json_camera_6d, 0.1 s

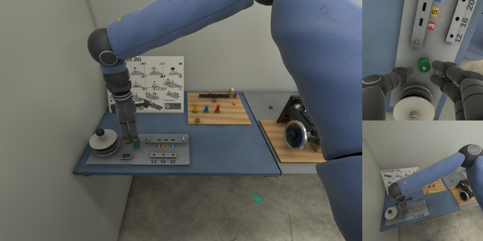R -198 55 676, 1 74 67, 17 66 -73, 31, tips 0 -28 177, 15 27 178, -15 26 178. Base. Head -5 43. Camera 596, 0 -73 -68
{"arm": {"position": [-0.198, 0.055, 0.676], "rotation": [0.986, -0.117, 0.120, 0.167, 0.660, -0.732], "gripper": 0.031, "thumb": [0.000, -0.028, 0.177], "index": [0.015, 0.027, 0.178], "middle": [-0.015, 0.026, 0.178]}, "base": [0.000, 0.000, 0.000], "head": [-0.090, 0.743]}

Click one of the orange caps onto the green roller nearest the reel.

{"arm": {"position": [-0.187, 0.013, 0.646], "rotation": [0.986, -0.117, 0.119, 0.167, 0.657, -0.735], "gripper": 0.033, "thumb": [0.000, -0.028, 0.177], "index": [0.015, 0.027, 0.178], "middle": [-0.015, 0.027, 0.178]}, "base": [0.000, 0.000, 0.000], "head": [-0.090, 0.746]}
